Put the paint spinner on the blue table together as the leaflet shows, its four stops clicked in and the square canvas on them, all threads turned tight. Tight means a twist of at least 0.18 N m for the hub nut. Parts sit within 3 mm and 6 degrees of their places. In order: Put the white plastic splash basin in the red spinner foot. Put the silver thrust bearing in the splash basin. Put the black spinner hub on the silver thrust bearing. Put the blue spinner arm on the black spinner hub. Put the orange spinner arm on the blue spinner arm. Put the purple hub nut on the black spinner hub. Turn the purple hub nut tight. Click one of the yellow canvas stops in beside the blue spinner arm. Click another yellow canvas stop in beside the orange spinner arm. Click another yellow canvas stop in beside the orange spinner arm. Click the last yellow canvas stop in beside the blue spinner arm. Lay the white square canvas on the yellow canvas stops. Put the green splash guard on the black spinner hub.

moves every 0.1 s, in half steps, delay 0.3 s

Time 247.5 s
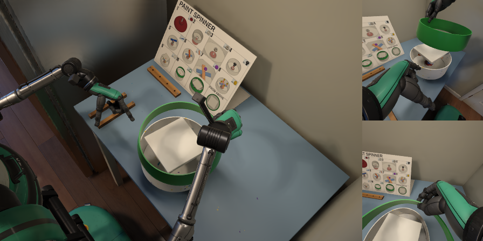C558 R527711379471586542585503552000t516540625i525552624m503556625r487555621l473552609e489699271 L447733392512577437402500482072t515512623i515394624m506456574r490459566l480466561e342720391

R487540525
R493524514
R495510505498500502500i500486494m500488494r500496498
hold
hold
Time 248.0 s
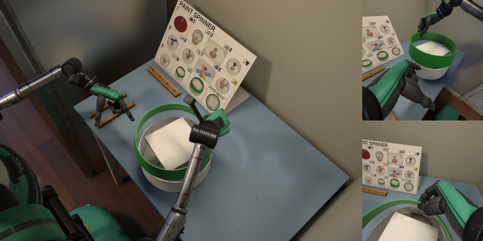C558 R522726388469585541583504555000t515540625i518553624m505555625r488554621l473552609e486704277 L447733392512577437402500482072t515512623i515394624m506456574r490459566l480466561e342720391

hold
hold
hold
hold
R503500495498500500500
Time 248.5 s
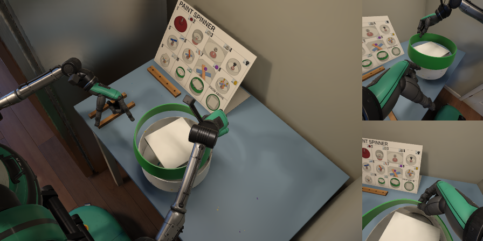C558 R522726388468585541583504555000t515540625i519553625m505555625r487554621l473552609e485704278 L447733392512577437402500482072t515512623i515394624m506456574r490459566l480466561e342720391

R504502491498500498500
R504504489499498496500
R504504491
R503502495
R502504498498500500500
R500508498
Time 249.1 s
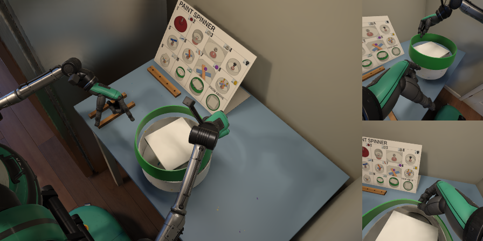C558 R523727387470586541583502556000t515540625i519553625m505555625r487554621l473552609e485704276 L447733392512577437402500482072t515512623i515394624m506456574r490459566l480466561e342720391

R500512500
R502510502
R505504503
R507498503
R507498503
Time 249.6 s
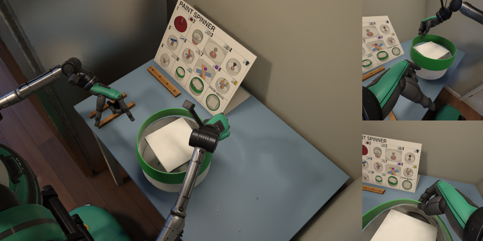C558 R523730386471587540583502556000t515540625i519553625m505555625r487554621l473552609e485705276 L447733392512577437402500482072t515512623i515394624m506456574r490459566l480466561e342720391

R504504501498500502500
R504508501497500505500t510536481r500498499
R504512501497500507500
R502516502497500507500
R502516500495500507500
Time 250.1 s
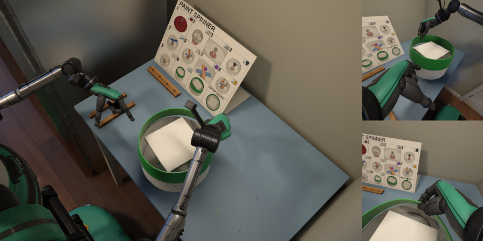C558 R525731387470587540583503556000t515540625i519553625m505555625r487554621l473552609e485704277 L447733392512577437402500482072t515512623i515394624m506456574r490459566l480466561e342720391

R500514500495500507500
R500508500
hold
R500500498
hold
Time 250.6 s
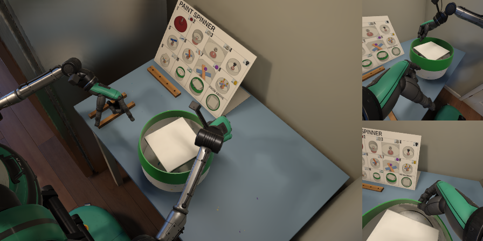C558 R525735387466586537583509556000t515540625i519553625m505555625r487554621l473552609e485704279 L447733392512577437402500482072t515512623i515394624m506456574r490459566l480466561e342720391

hold
Rt505519493i501492497m499494497r500499500
Rt500499500i500499500m500499500r500499500
Ri499501500m500501500r500501500l500501500
Rt500499500i499502500m501502500r500502500l500502500
Rt500499500i500503500m501503500r500503500l500503500
R500498500500502500500t500498499i500503500m500503500r500503500l500504500
R500486500t500491499i500510500m500509500r500509500l500509500
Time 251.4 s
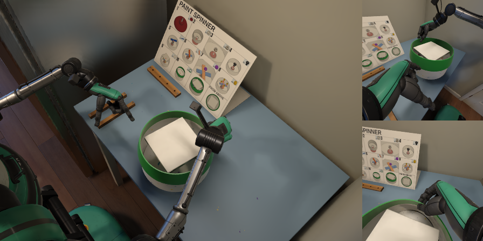C558 R525735387465586537583509556003t515537625i519555625m505556625r487555621l473552609e485704279 L447733392512577437402500482072t515512623i515394624m506456574r490459566l480466561e342720391

R500470498t500490499i501510500m499509500r500510500l500513500
R501450494500498500500i501507500m499506500
R503440483502494502500t500497500r500503501l500507500
R507462456505482503500i501500500
R510496429507470505500
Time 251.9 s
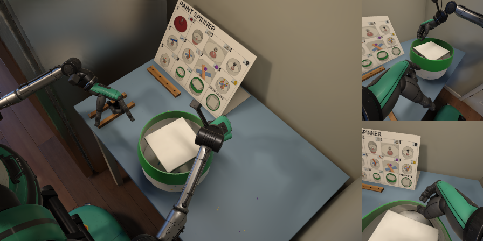C558 R525731387466586537583509555022t515529624i520565625m505566625r487565621l473564609e486703279 L447733392512577437402500482072t515512623i515394624m506456574r490459566l480466561e342720391

R515514413509466504500
R516518411511466504500
R514518411509466504500
R513520414509466504500
R515520415509464504500
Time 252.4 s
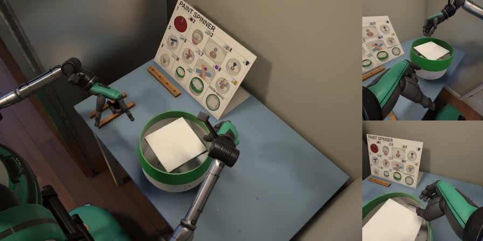C558 R527726371456583534569507572024t515527624i521566625m504566625r487567622l473569609e487702265 L447733392512577437402500482072t515512623i515394624m506456574r490459566l480466561e342720391

R515520415509466504500
R513516424509470504500
R509514437507474505500
R507510456503482504500
R503506475502490502500
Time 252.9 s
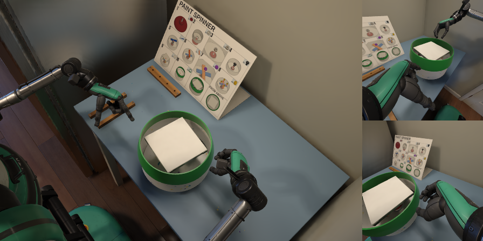C558 R531731348444579526543502590024t515527624i521566625m504566625r487567622l473569609e486702257 L447733392512577437402500482072t515512623i515394624m506456574r490459566l480466561e342720391

R502502489500494500500
hold
R500498500500500500500
hold
hold
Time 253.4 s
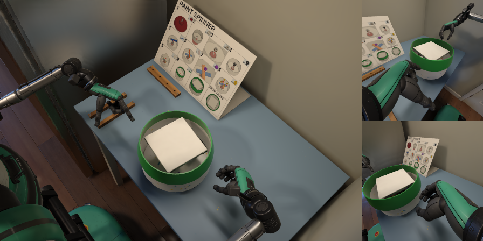C558 R532733339439577521532500595024t515527624i521566625m504566625r487567622l473569609e487701258 L447733392512577437402500482072t515512623i515394624m506456574r490459566l480466561e342720391

hold
hold
hold
hold
hold
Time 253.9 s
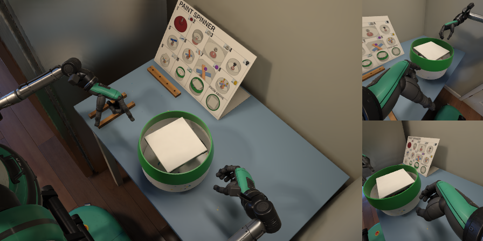C558 R532733339439577521532500595024t515527624i521566625m504566625r487567622l473569609e487701257 L447733392512577437402500482072t515512623i515394624m506456574r490459566l480466561e342720391

hold
hold
hold
hold
hold
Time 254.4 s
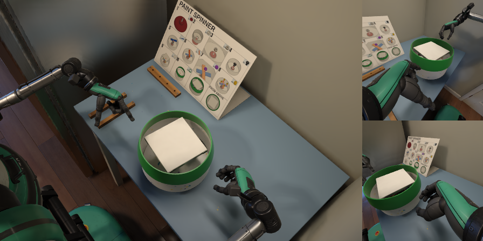C558 R532733339439577521532500595024t515527624i521566625m504566625r487567622l473569609e487701257 L447733392512577437402500482072t515512623i515394624m506456574r490459566l480466561e342720391

done
